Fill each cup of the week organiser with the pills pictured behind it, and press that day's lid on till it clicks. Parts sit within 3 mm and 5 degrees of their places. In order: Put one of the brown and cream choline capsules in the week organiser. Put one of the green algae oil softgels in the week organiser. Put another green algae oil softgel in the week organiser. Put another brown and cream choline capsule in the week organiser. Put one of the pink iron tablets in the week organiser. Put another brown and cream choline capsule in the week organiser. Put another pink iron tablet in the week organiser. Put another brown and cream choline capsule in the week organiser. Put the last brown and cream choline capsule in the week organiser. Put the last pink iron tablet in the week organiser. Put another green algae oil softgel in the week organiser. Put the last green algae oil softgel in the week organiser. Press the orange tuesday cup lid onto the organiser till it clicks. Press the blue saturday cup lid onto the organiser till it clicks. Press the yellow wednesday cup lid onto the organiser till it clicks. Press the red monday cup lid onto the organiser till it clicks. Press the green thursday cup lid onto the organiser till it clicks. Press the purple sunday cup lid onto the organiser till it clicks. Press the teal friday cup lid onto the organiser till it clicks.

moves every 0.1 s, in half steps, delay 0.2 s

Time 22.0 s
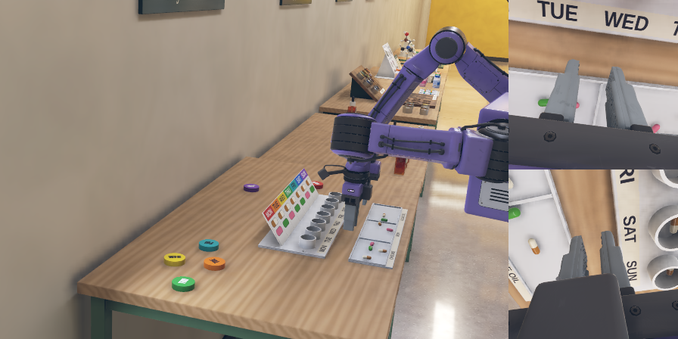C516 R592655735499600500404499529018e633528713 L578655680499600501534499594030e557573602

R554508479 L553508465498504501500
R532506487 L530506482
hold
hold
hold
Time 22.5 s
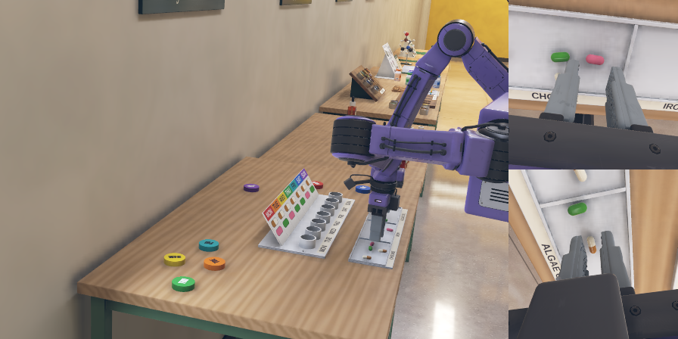C516 R606657730499600500404499529018e636525713 L591657672499600500537500593030e557574600

R503508512500498500500 L491508506
R505516519500496500500 L482516511500498500500
R505524519 L482524511
R503528512 L488528507
R501522504 L497522503
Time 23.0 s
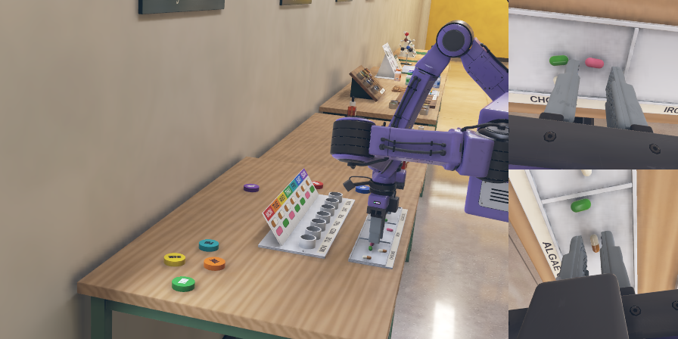C516 R607659732500600500404500527018e635527716 L589659673499600500536500593030e557575601

hold
hold
hold
R500500500500500500490 L500500500500500500487
hold
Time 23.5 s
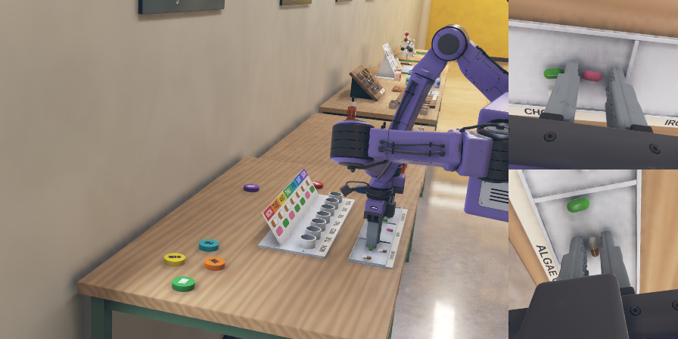C516 R607662732500600500404500527018e634529717 L588662673500600500536500593030e557577602

hold
R500500500500500500497
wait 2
R500498500 L500498500
R496482499 L496482499
R485466500 L486466495500498500500
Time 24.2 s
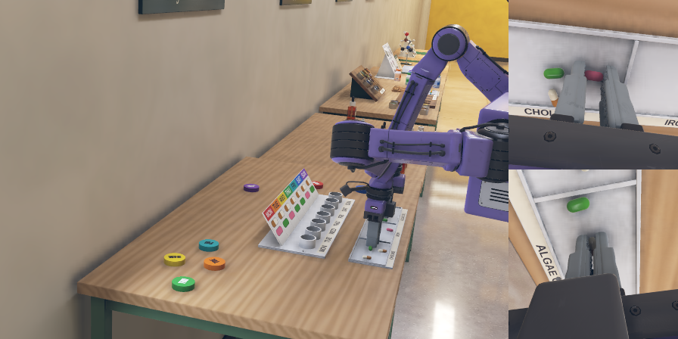C516 R607662732500600500404500527007e634529717 L588662673500600500536500593019e557577602

R455456495 L458456489
R421458492 L425460481500496500500
R388466491e474518464 L393468473500494500500
R369476489e463534469 L376476469e497488435
R362482487500502500500e461544486 L369482467499494498500
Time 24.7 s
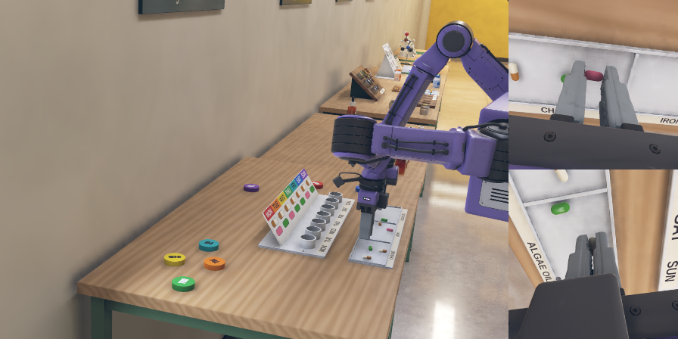C516 R596654731500600500404500527007e634527712 L578654671499600500534500594019e556572594

R364486487e462552506 L369484469500494500500
R373490488e465558516 L378490470500494500500
R388498493e466562519 L391496473
R418512495e473556522 L422512479500496500500
R449524497 L451524488
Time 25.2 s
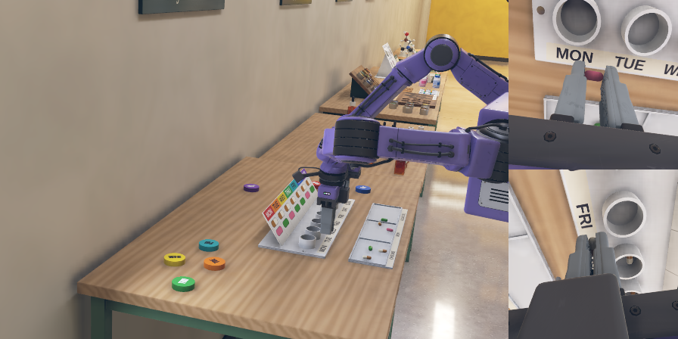C516 R568651729500600500404500528007e626538712 L551652664500600500530500595019e556571584

R479522499 L480524495
R494512500
hold
hold
R500500500
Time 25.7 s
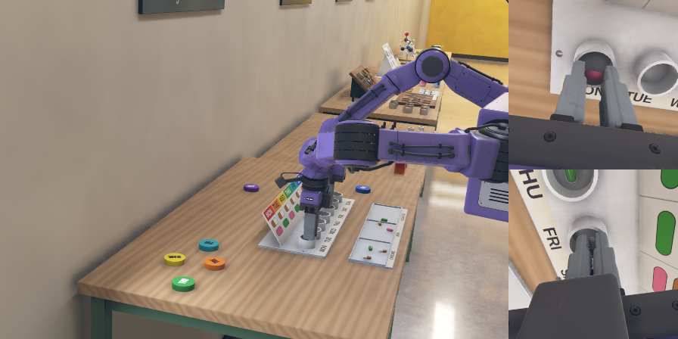C516 R561655729500600500404500528007e623544714 L545655662500600500529500596019e556573584

hold
R500500500500502500511 L500500500500498500509
hold
hold
hold
